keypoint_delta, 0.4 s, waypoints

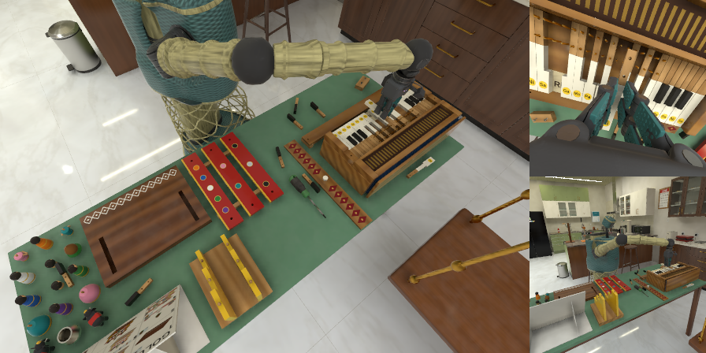R 434 717 679, -1 100 1, -81 0 -59, 12. Base. Camera 890, -1 87 49, 100 1 0

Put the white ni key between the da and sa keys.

R508508490498500496506500502 B500500500
